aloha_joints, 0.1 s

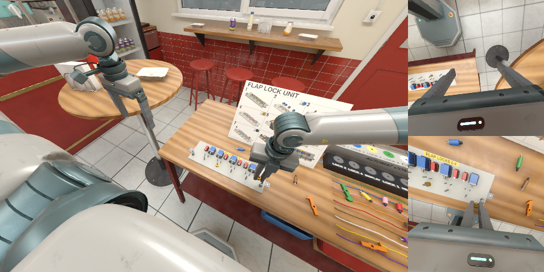R joints 101 20 -108 126 -90 73 96, 430 -37 76, 0 -1 -100, 15 -99 1, 14. L joints 13 101 4 134 109 -94 44, 348 450 230, 0 0 -100, 0 100 0, 128. Torso joints 711. Base. Camera 124 40 574, 59 32 -74, 48 -88 0
[0.219, 1.765, 0.071, 2.346, 1.909, -1.643, 0.773, 1.00, 1.762, 0.347, -1.876, 2.205, -1.565, 1.279, 1.679, 0.11, 0.711, 0.000, 0.000, 0.000]

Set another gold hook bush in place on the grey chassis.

[0.221, 1.763, 0.069, 2.346, 1.909, -1.643, 0.774, 1.00, 1.746, 0.161, -1.847, 2.058, -1.534, 1.272, 1.717, 0.00, 0.711, 0.000, 0.000, 0.000]
